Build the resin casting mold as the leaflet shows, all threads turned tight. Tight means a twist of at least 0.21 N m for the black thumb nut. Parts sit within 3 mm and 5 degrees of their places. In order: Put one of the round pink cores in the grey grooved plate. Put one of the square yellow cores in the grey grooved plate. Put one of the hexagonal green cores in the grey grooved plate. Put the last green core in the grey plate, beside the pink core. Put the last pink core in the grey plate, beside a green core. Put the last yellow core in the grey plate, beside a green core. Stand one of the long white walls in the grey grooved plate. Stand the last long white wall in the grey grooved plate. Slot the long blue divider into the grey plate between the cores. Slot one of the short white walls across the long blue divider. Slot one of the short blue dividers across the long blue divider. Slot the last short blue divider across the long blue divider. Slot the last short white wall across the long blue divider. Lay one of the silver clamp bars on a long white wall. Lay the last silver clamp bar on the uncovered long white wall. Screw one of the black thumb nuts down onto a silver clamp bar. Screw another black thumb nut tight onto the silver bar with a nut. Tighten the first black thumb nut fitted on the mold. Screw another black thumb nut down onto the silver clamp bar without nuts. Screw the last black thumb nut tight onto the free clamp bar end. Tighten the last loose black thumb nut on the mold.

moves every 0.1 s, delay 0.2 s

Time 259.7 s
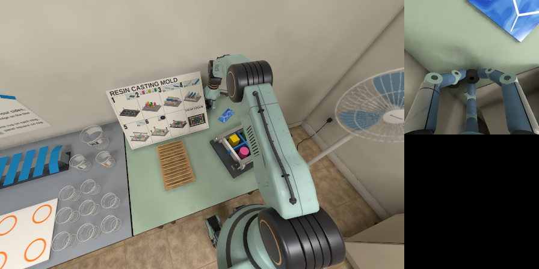C557 R511669416489599501439494421023t500480645i517510645m484509645e532568339

R532449488500501499500
R543452483
R550464481
R553478480
R554490480499500499500
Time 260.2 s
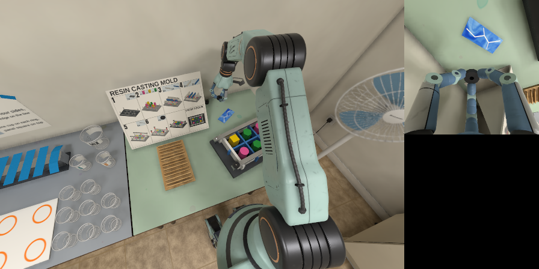C557 R530646409490599502438495422023t500480645i517510645m484509645e541545330

R554497480
R553500480499501499500
R553500481
R553500481
R552501480
